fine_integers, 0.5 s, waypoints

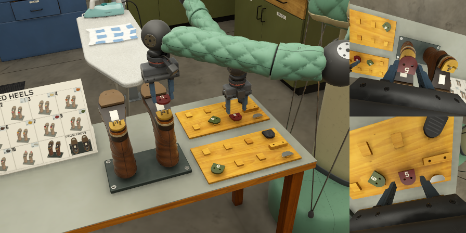R 473 -201 62, 0 0 -100, -94 34 0, 63. L 868 -150 312, 0 0 -100, 94 -34 0, 46. Base. Camera 1377 656 886, -46 -68 -57, -80 60 -7
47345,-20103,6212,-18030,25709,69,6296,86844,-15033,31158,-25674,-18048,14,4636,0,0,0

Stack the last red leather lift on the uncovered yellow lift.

47298,-20150,3292,-18036,25714,-40,6296,86891,-14850,27497,-25688,-18055,16,3596,4,-7,-1
